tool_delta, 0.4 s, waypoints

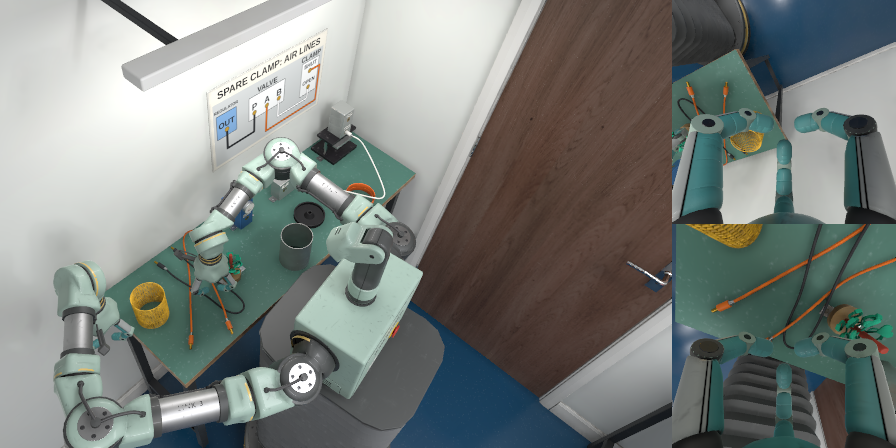R -175 1261 738, -1 100 0, 70 1 72, 27, tips 0 -22 133, 18 11 132, -18 11 132. L -377 1134 511, 0 100 0, -54 0 -84, 26, tips 0 21 133, 18 -10 132, -19 -10 133. Base. Camera 2188, 11 78 62, 99 -14 0

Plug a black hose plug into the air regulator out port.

R478500508500500513501t500500500i500500500m500500500 L534478519500500546501t500501499i500500500m500500500 B500500500
